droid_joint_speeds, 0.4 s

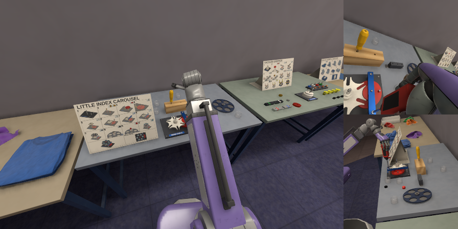R joints -7 123 30 -21 -93 31, 574 6 235, -1 1 -100, 86 -52 -1, 35, tips 1 16 121, 21 63 123, 6 70 123, -13 73 120, -28 64 108. Torso joints 507. Base. Camera 39 165 644, 74 -6 -67, -8 -100 0

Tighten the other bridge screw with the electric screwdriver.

[0.02, 0.01, -0.003, 0.05, 0.03, -0.08, 0.78, 0.005, 0.002, -0.002, 0.000, 0.000, 0.000, 0.000, 0.000, 0.000, 0.000, 0.000, 0.000, 0.000, 0.000, 0.000, 0.001, 0.000, 0.000, 0.000]
